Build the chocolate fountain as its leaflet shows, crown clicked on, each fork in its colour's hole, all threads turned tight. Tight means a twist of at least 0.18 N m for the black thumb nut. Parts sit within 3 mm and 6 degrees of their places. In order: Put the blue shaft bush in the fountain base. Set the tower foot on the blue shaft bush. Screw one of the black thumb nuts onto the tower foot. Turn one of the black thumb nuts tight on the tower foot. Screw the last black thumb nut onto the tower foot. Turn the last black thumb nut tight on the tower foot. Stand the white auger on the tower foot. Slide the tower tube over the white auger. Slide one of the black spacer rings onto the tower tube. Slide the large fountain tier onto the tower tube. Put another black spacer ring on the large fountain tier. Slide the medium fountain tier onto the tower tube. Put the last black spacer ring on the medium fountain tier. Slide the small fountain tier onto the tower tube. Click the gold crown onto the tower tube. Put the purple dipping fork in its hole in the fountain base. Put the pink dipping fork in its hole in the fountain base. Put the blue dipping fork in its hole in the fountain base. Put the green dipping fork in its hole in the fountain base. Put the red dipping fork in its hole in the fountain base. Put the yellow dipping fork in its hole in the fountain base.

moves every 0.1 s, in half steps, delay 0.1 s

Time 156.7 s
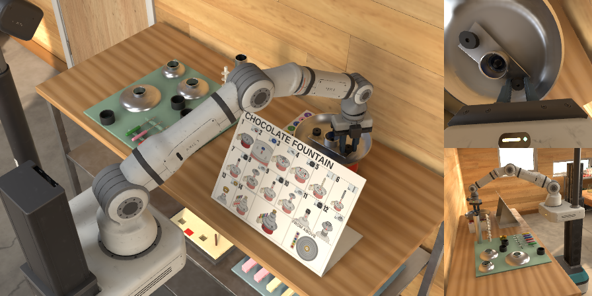C544 R583826584499600500599501514026e508731542

R497498497500544500500
R497498497500530500500
hold
hold
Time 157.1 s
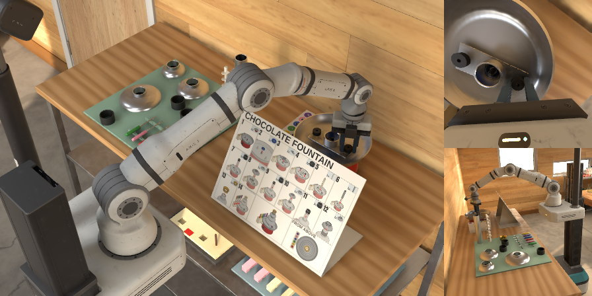C544 R583826584500600500597500477026e508731542

R497498497500516500500
R497498497500528500500
R497498497500520500500
hold
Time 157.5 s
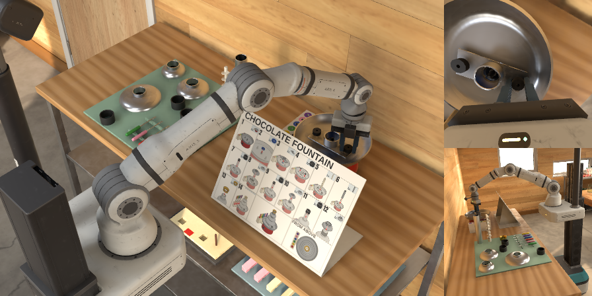C544 R583826584500600500595500469026e508731542

hold
R499498499500500500500
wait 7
R499498499500500500512
hold
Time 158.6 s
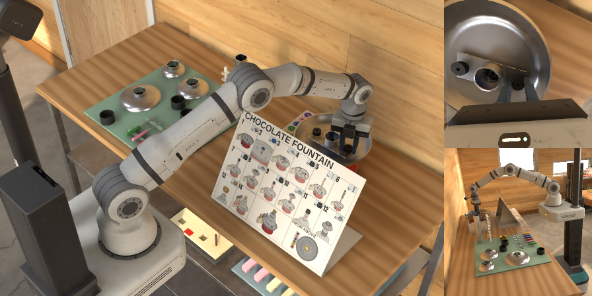C544 R583826584500600500593500464026e508731542

hold
hold
hold
hold
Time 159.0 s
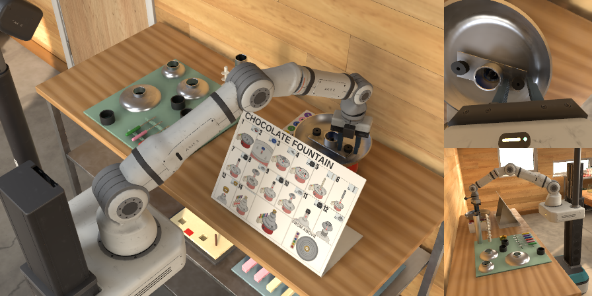C544 R583826584500600500593500464038e508731542

R500490500
R497480500
R490462507500498500500
R479448515500490500500
